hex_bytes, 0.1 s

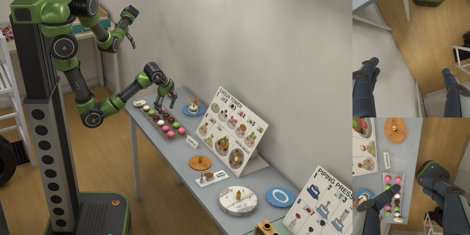R -59 1174 1854, 0 100 0, -76 0 -65, 46, tips 0 -32 145, 12 31 147, -12 31 147. L -358 1202 2656, 0 100 0, -100 0 2, 126, tips 0 75 145, 12 -74 147, -12 -74 147. Base. Camera 1444, 0 55 83, 100 1 0

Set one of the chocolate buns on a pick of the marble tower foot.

800800800800800800A298008008008008008008008008008018057FE80080080000080080080080080080080080080085A8088BE
